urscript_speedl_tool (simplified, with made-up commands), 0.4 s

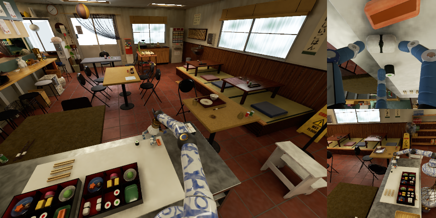R -111 753 703, -33 94 1, -48 -16 -86, 69, tips 0 -42 147, 37 21 147, -37 22 146. Base. Camera 1597, 0 55 84, 100 0 0

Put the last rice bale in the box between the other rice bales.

speedl(in_tool([0.000, 0.000, 0.000, 0.00, 0.00, 0.00]), a=5)
rq_move(150)
set_thumb([0.000, 0.013, 0.000])
set_index([-0.014, -0.007, 0.000])
set_middle([0.011, -0.007, -0.001])
set_base([0.000, 0.000, 0.000])
